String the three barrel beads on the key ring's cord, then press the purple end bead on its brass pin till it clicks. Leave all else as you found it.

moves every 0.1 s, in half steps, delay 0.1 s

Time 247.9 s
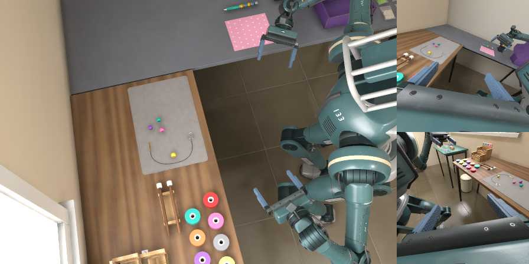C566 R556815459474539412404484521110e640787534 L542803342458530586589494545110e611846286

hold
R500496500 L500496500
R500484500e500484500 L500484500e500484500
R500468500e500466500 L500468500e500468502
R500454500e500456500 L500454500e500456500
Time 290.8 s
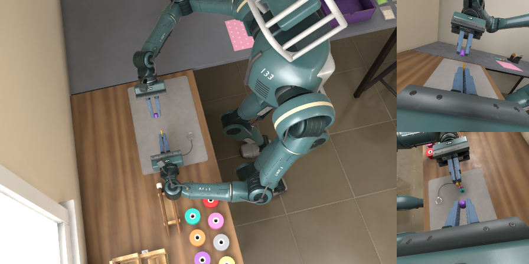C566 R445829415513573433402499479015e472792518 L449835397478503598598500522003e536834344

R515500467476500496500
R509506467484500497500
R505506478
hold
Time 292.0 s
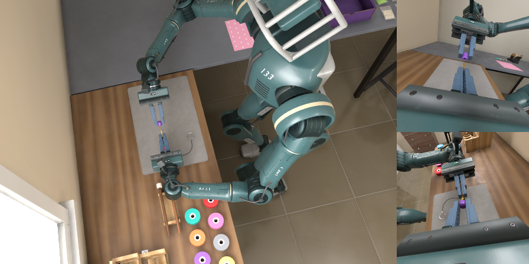C566 R448829406516560421402499479015e473799516 L449835397478503598598500522003e536834344

R502508486
R502510486
R502510488
R504510487
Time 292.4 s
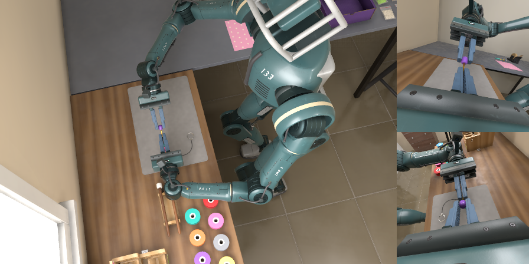C566 R449831403517560422402500479015e473800513 L449835397478503598598500522003e536834344

R504510487
R505512485
R506514483
R506516481
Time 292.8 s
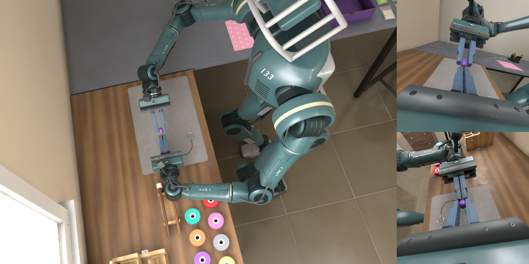C566 R449833401516560422402499479015e472800511 L449836396478504597598500522003e536834343

R509516478
R510518476
R510520476
R511518478
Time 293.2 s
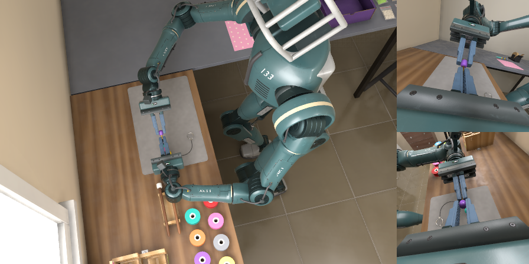C566 R449834399516560422402499479015e472801510 L449837394477506597597500523003e536833343

hold
hold
R507506492
R506502500
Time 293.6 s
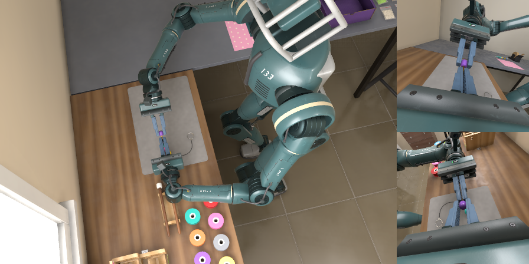C566 R449835398516560422402499479015e472801509 L449837394477506597597499523003e536833343

R505498504
R502494507
R501492511
R498490512e498488512
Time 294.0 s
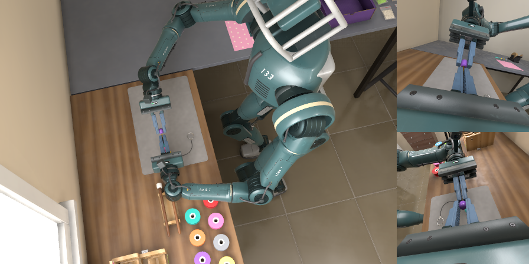C566 R449833400516560422402499479015e472801511 L449836396478504597598500522003e536834343

R499492510
hold
hold
hold
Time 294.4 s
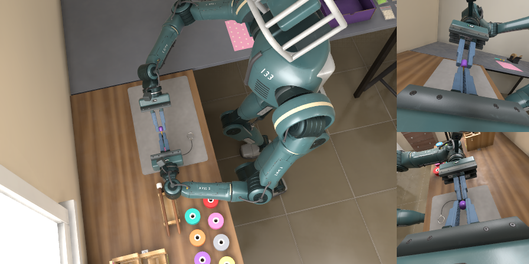C566 R449832401517560422402499479015e472799512 L449835398479503598598500521003e536834344

hold
R500500500
hold
hold
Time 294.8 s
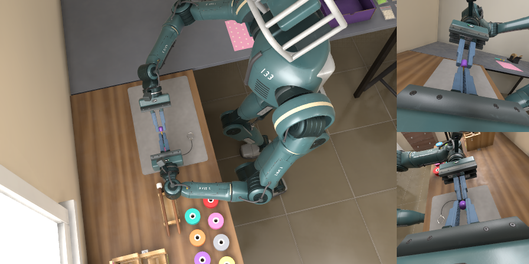C566 R449832401517560422402499479015e472799512 L449835397479503598598500521003e536834344

hold
R500500500
hold
hold
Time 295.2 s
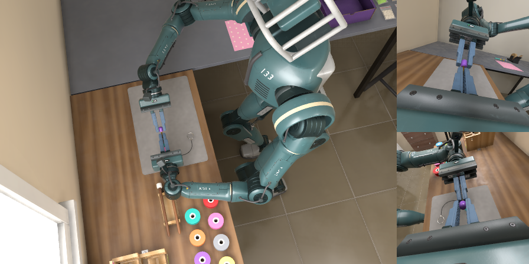C566 R449832401517560422402499479015e472799512 L449835397478503598598500522003e536834344

hold
hold
R499498502500500500515
hold
hold
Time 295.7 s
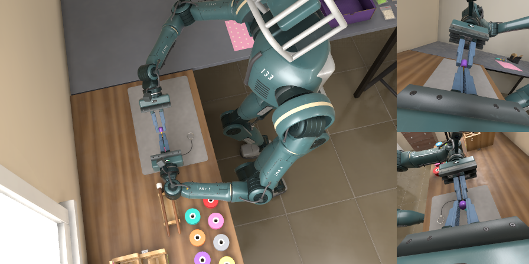C566 R449832401516560422402499479020e472799512 L449835397478504598598500522003e536834344

hold
hold
hold
R498492512500500500520
R493474534
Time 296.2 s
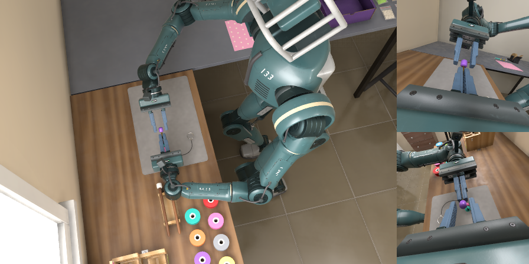C566 R449832401517560422402499479030e472799512 L449835397478503598598500522003e536834344

R490460556500502500500 L498504506496500499500
R491458573500508500500 L496510511486500498500
R493462580498516499500 L494516519477500495500
R498468584496522499500 L492522525468500494500
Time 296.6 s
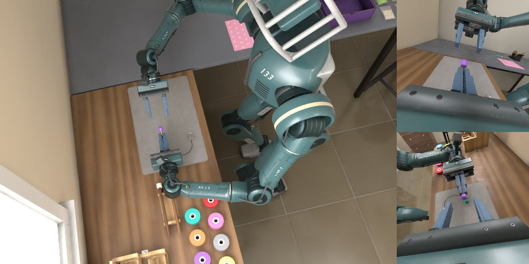C566 R447824414513560421401499483050e475796521 L448837399478510597598500522003e535833343

R501476580496522499500 L491526529465500493500
R504482573496520499500 L491526529465498493500
R503484556498518499500 L491526529465498493500
R502490539498512499500 L491526527463500492500
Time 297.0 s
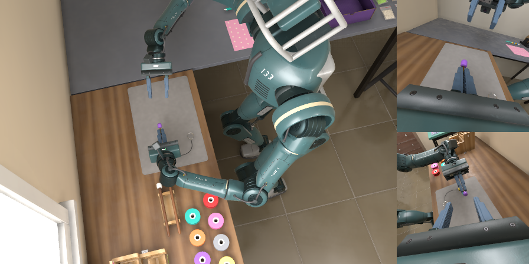C566 R448819431500558419400499499050e485791538 L446842405479536591598500522003e531830341

R501494523498506499500 L492526525463500492500
R499498510 L492526525465500493500
L493530523466500493500
L495540515471500493500
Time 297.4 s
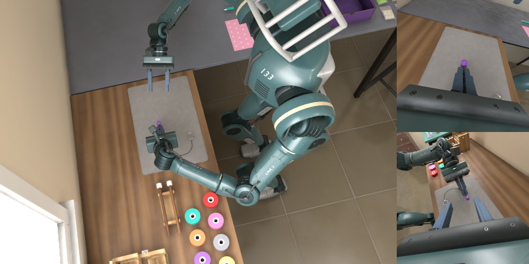C566 R448818435497557418400500504050e489789544 L444848410482560578598501522003e525825341

L498544508477498495500
L499540502484498497500
L500528500492500499500
hold
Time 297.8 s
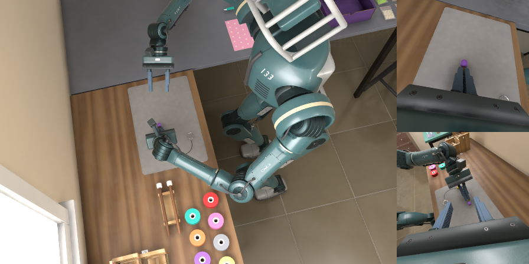C566 R448818435497557418400500504050e489789543 L444856412484572568597500523003e520823343

L501502498498500499500
hold
hold
L500502500500500500513
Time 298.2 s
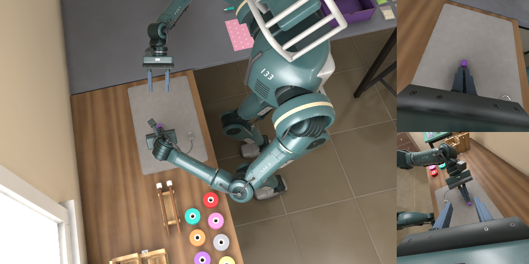C566 R448818435497557418400500504050e489789543 L444857412484572567597500522003e520823343

hold
L500500500
hold
L501486496500500500506
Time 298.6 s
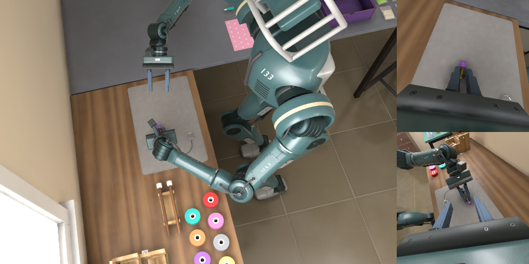C566 R448818435497557418400500504050e489789543 L444857411484572567597500522016e520823343

L501466490
L505444478502500501500
L513424466506500500500e510488470
L521416456512500502500
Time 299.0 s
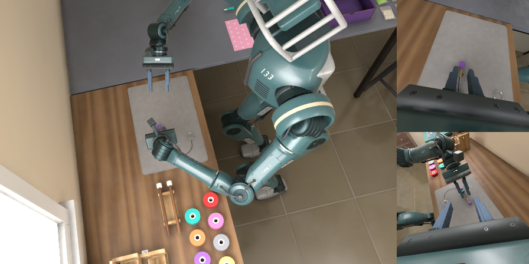C566 R448818435497557418400500504050e489789543 L445849408484572568597501523022e520821340

L527418450516500503500
L529424449518502504500
L526432454516502503500
L520446464514500502500
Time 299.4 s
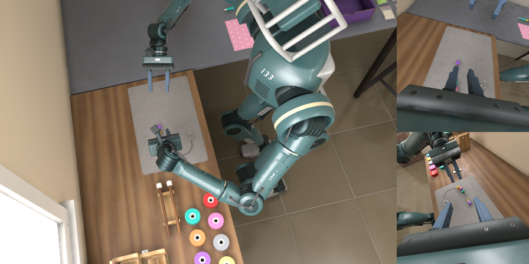C566 R448818435497557418400500503050e489789543 L450831398482563576597500522022e526819331

L515462473510500501500
L509478484506500500500
hold
L500498500
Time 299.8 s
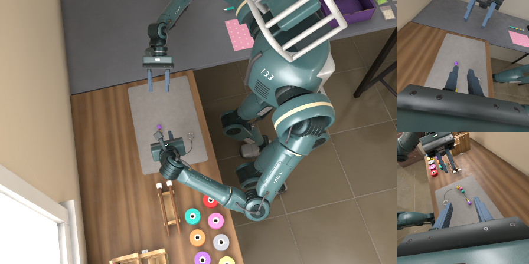C566 R448818435497557418400500504050e489789543 L453824393481558579597500523022e530818327

hold
L500500500
hold
hold
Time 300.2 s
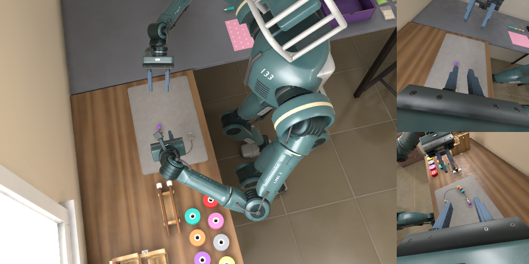C566 R448818435497557418400500504050e489789543 L453824393482558579597500523022e530818327

hold
hold
hold
hold
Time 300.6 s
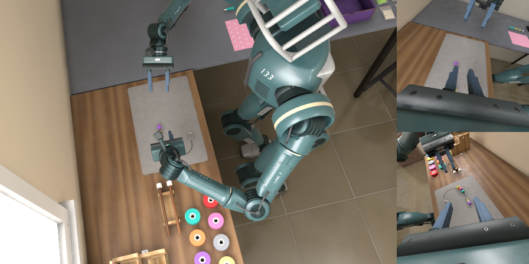C566 R448818435497557418400500504050e489789543 L453824393482558579597500523022e530818326

done
